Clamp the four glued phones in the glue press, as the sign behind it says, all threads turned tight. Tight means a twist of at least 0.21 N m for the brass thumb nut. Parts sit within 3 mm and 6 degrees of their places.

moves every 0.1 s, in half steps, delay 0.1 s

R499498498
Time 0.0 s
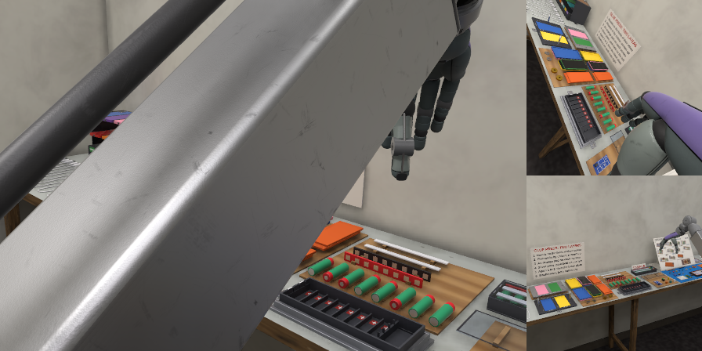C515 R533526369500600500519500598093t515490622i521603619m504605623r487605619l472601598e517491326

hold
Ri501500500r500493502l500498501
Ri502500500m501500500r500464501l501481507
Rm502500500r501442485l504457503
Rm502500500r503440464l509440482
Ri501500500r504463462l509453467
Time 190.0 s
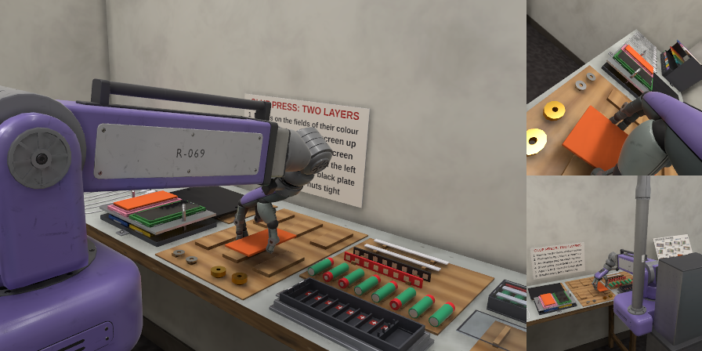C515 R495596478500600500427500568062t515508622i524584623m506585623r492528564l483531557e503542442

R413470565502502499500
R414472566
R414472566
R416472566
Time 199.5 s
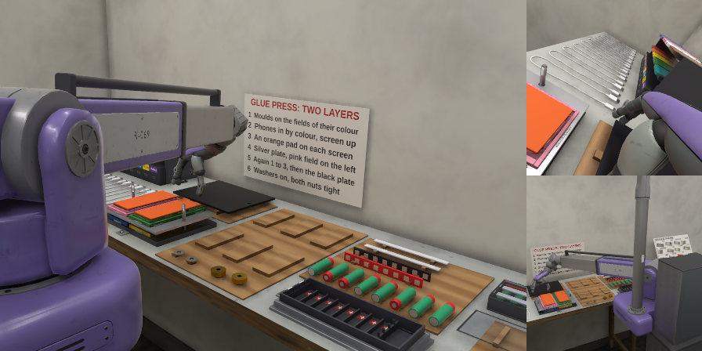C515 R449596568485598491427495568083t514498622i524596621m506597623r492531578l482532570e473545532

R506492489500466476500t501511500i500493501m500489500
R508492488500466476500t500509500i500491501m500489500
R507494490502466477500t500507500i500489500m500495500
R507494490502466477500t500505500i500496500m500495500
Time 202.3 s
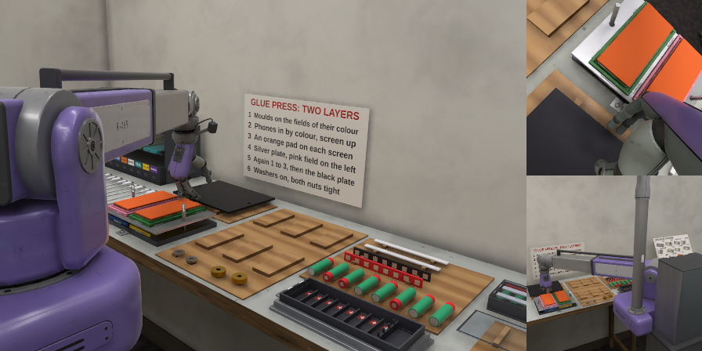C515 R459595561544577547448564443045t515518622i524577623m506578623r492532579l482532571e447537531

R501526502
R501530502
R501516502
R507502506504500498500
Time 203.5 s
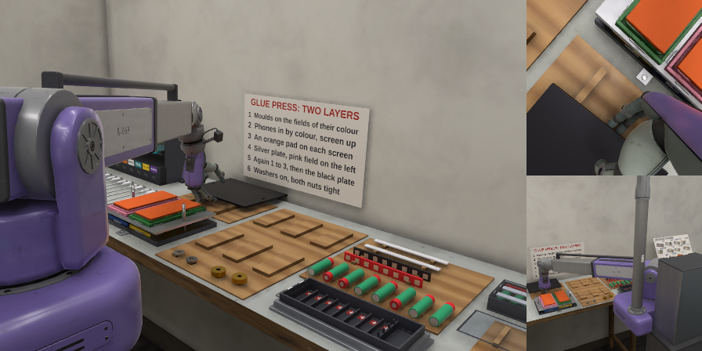C515 R469599573554560559459580456046t515517622i524578623m506579623r492532579l482532571e448544533

R513470514514500487500m500499500
R511470510519500484500
R512474508524500480500
R510480507527498477500i499495500
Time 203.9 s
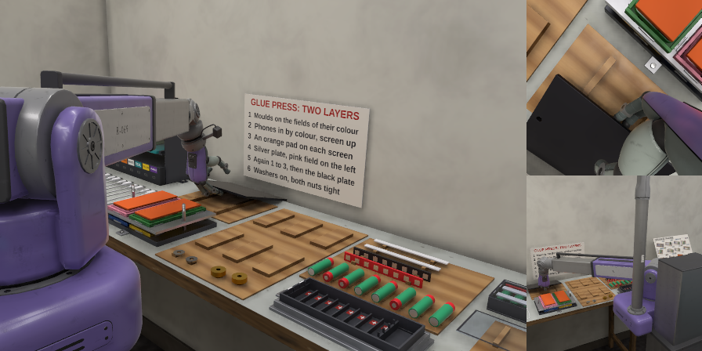C515 R472594576560548564467588465047t515517622i524580623m506578623r492532579l482532571e447542531

R510482507528498474500
R507484506523500478500
R503490503i500496500
R502496499505500496500i500496499
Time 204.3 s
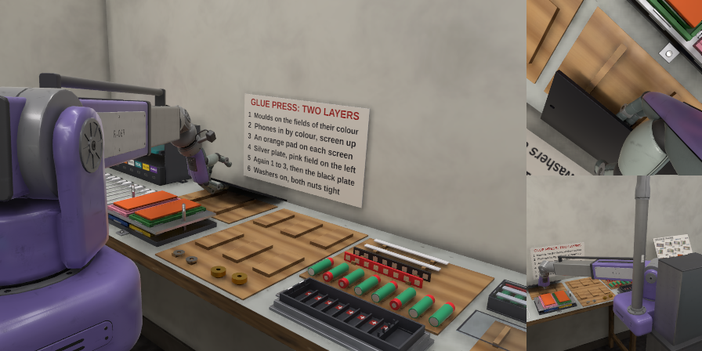C515 R474590578565527571481596480047t515517622i523579623m506579623r492532579l482532571e443546525

R502498499m500498499
Ri500496499m500497499
Ri500496500
Rt500501500i500499500m500499500
Rt500504500i500500501m500501500
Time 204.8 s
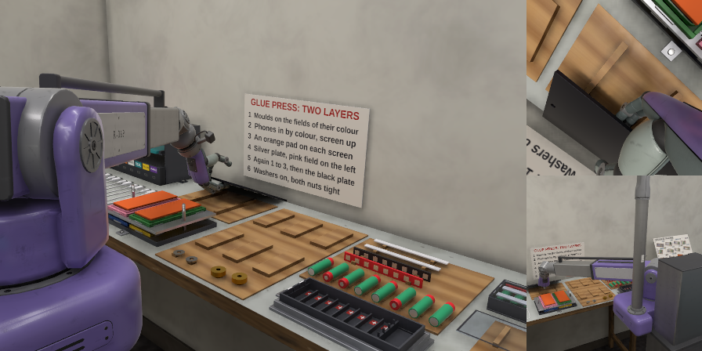C515 R474590578565526571482596481046t515517622i524578622m506578623r492532579l482532571e442547525

hold
Rt500504500i500499500
Rt500504500i500502500m500500501
Ri500503500m500500501
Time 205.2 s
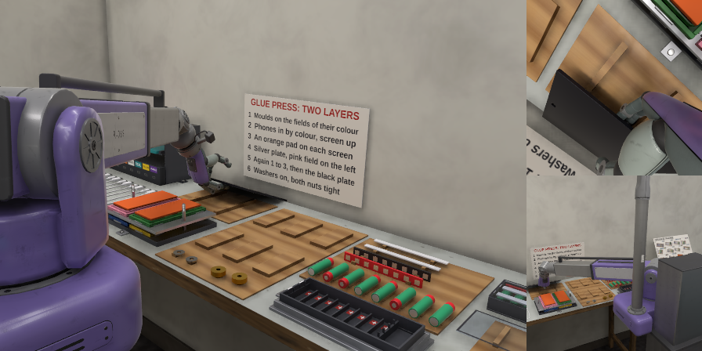C515 R474590578565526571482596481045t515521622i524581623m506581623r492532579l482532571e442547525

Rt500503500m500499500
Rt500503500i500501500m500498499
Ri500501500m500498499
Rt500503500m500499500
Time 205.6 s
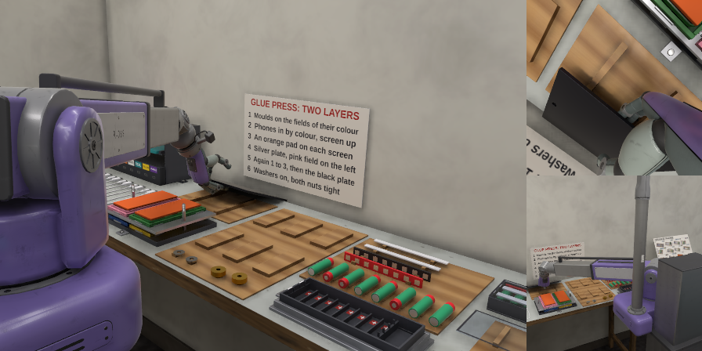C515 R474590578565526571482596480045t515525622i524585623m506584623r492532579l482532571e442547525

Rm500499500
Ri499500500m500499500
Rt500502500m500500499
hold
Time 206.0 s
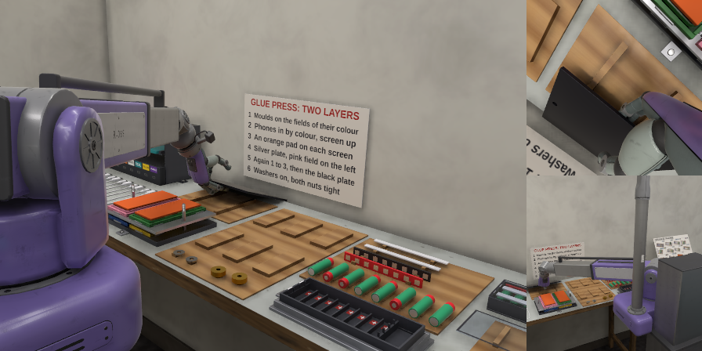C515 R474590578565526571482596481044t515528622i524587623m506586623r492532579l482532571e442547525

Ri500499500
Rt499501500i500499500m500499500
Rm500500501
Rt500501500
Rt500501500
Rm500500499
Rt500501500
hold
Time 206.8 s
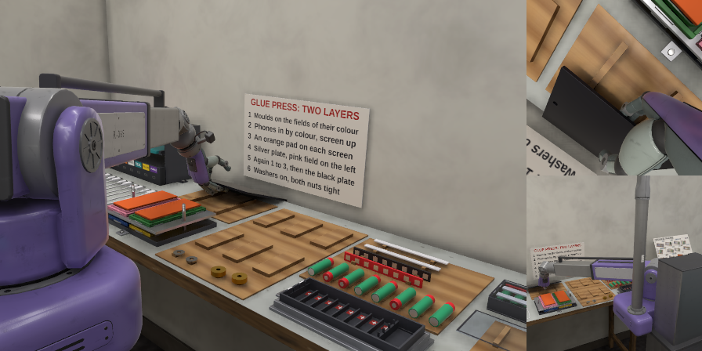C515 R474590578565526571482596481043t515530622i524589623m507589623r492532579l482532571e442547525

Rt500501500
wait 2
Rt500498500
Rt501505498i500492501m500495500r500499498l501500499
Rt502518492i499485501m500488499r500499496l501499497
Rt504530485i499478500m499481497r500499496l502499496
Rt504526486i498480499m499482497r500499496l502499496
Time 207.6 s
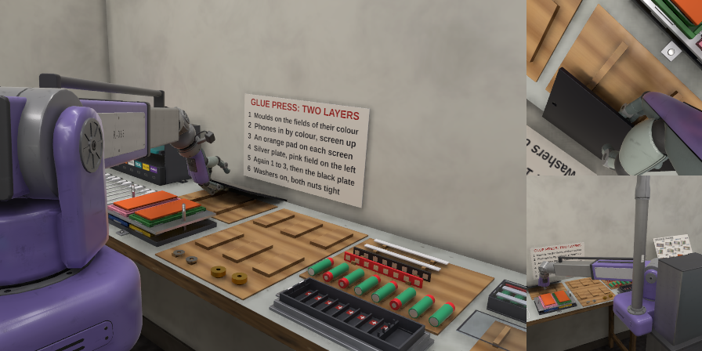C515 R474590578565526571482596481025t516542618i524582624m507582622r492531576l482531569e442547525

Rt502515492i499484498m499486497r500499496l502500496
Rt501512495i499482495m500485496r500499496l501499496
Rt501513495i499481496m500485496r500499496l501499496
Rt502514493r500499496l501499496
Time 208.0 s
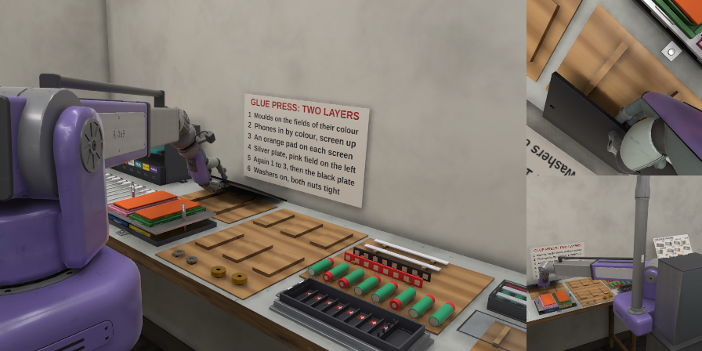C515 R474590578565527571482596480003t518555613i523572623m506572621r492530572l483530563e442547525

R500494496504500498500t503517489i498483496r500499496
R497494495513500490500t503519488i498482496m499486496r500499496l501500498
R494492492521500479500t503519487r500499496
R493488490528500474500m500485495r500500496l500501499
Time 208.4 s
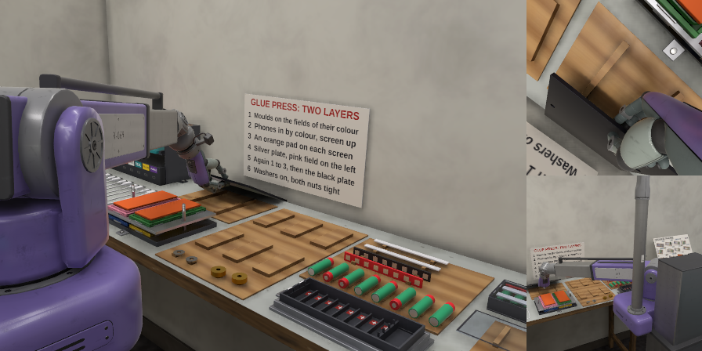C515 R474590577566520572486598485003t517555615i523572623m506572622r492528568l484530559e441548524

R492484488529500473500t504520485l500501499
R492482488531500472500
R490476487531500472500t504523482r499500497l500501499
R489470485531500472500
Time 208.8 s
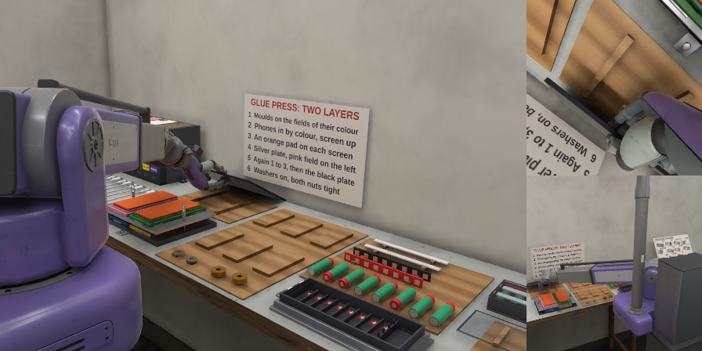C515 R472587576568494573504600504006t518551617i524573623m507572622r492528566l483530557e435556516

R485462483529500473500t504527479i498482496m499487496
R481458478525498477500
R476454472520498482500
R471454465
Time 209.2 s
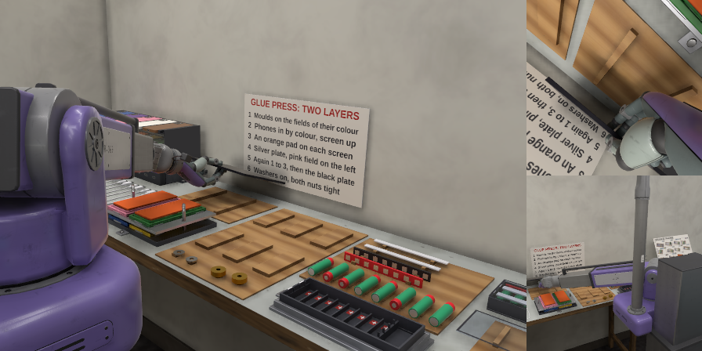C515 R469580573565471571519596521006t518551617i523573623m506572622r492528564l483531556e430561510

R467458462t505527478
R478468473
R492484488t505528477
hold
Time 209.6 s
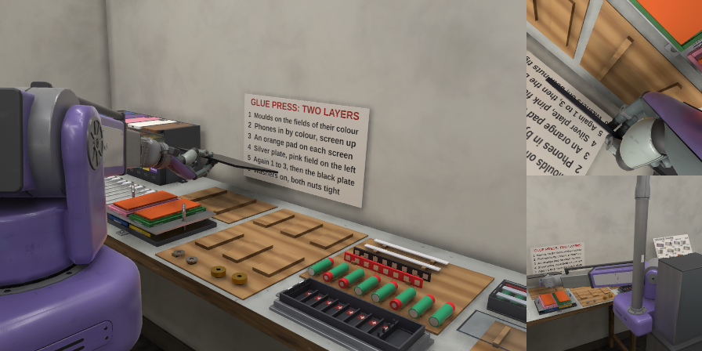C515 R464573567564468570521595524006t518551617i523573623m506572622r492528564l483531556e425557503

hold
R501494497505500496500t505528476
hold
hold
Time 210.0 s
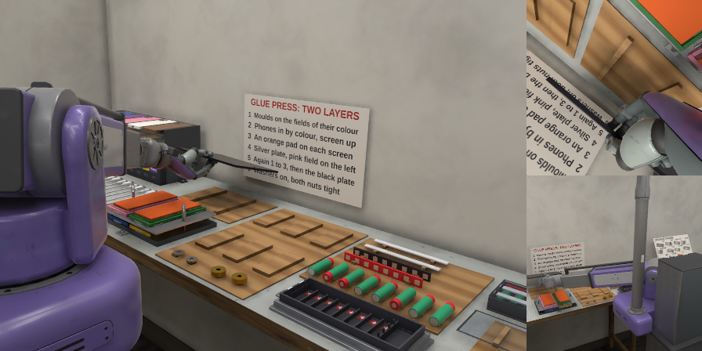C515 R464573567563467570522594524006t518552617i523573623m506572622r492528564l483531556e425557503

Rt505529475m500487497
hold
hold
hold
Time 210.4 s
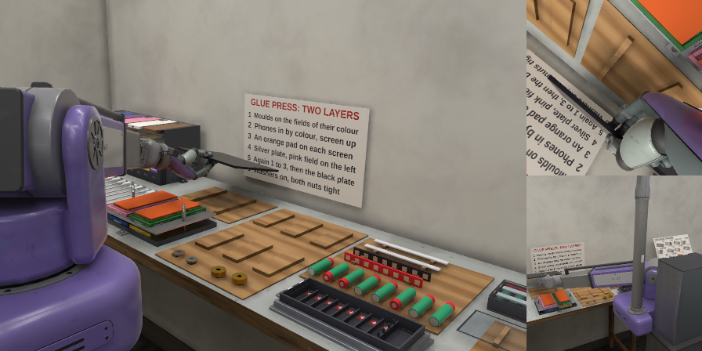C515 R464573567563467570522594525006t518552617i523574623m506573622r492528564l483531556e425558503

hold
R472496462
R444498427501500497500
R428498406499500498500
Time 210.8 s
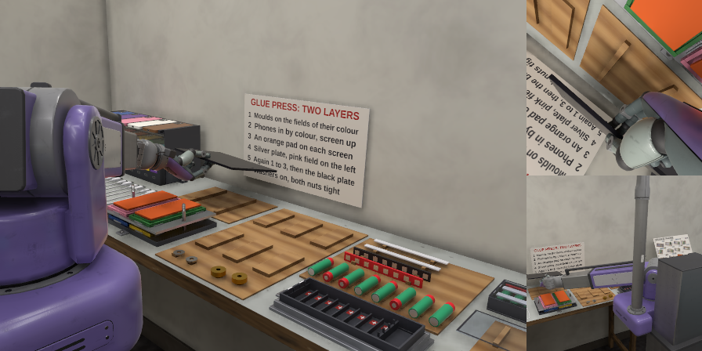C515 R460573563563467570522594525006t518552617i523574623m506573622r492528564l483531556e423558501

R428500408499500498500
R429502409499500498500
R429502409499500498500
R429500409497502499500
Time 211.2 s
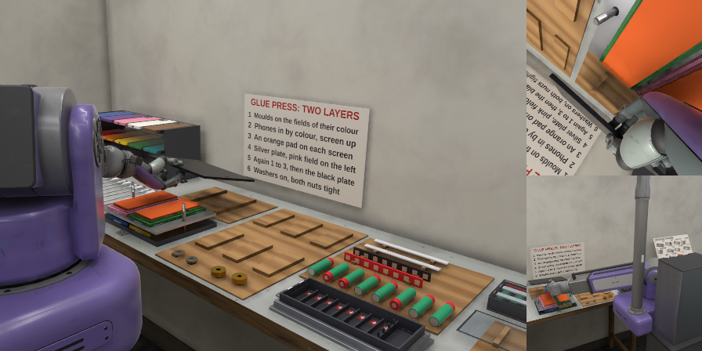C515 R446575544563468571522595522006t518552617i523574623m506573622r492528564l483531556e412557483

R429500409
R430502411499500498500
R434506414499500498500
R448520431499500498500
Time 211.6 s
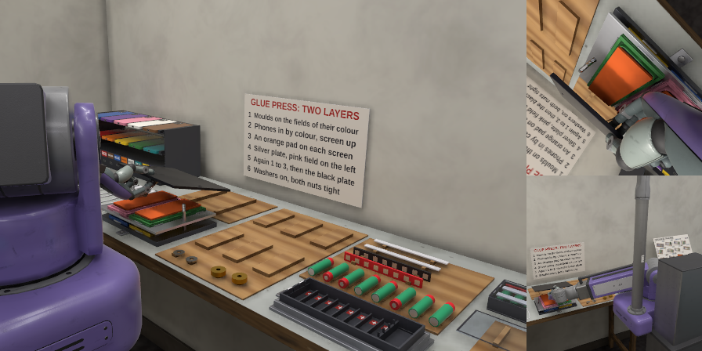C515 R431576526563471572522596520006t518552617i523574623m506573622r492528564l483531556e400556467

R466530456
R484524479501500497500
hold
hold
